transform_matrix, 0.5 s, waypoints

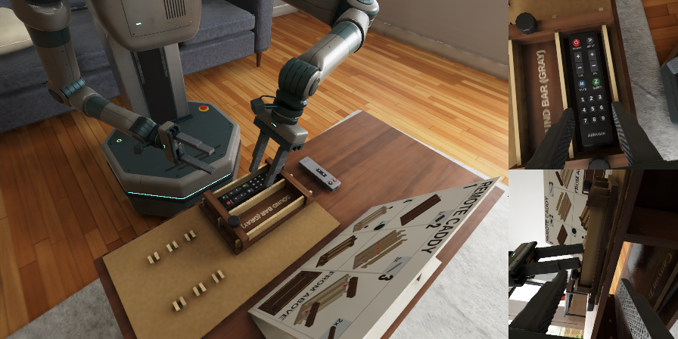R 407 -49 451, 93 37 0, 0 -1 -100, 69. L 564 15 490, -1 -32 -95, -100 1 1, 51. Camera 915 -307 1014, -52 44 -73, 62 79 3
right matrix: 0.372 -0.002 0.928 0.407 -0.928 -0.008 0.372 -0.049 0.007 -1.000 -0.005 0.451; gripper: 0.069
left matrix: -0.005 -1.000 -0.008 0.564 -0.946 0.007 -0.324 0.015 0.324 0.006 -0.946 0.490; gripper: 0.051

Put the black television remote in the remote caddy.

right matrix: 0.373 -0.004 0.928 0.407 -0.928 -0.006 0.373 -0.049 0.004 -1.000 -0.005 0.452
left matrix: 0.087 -0.996 0.032 0.569 -0.940 -0.093 -0.330 0.025 0.331 -0.001 -0.944 0.540
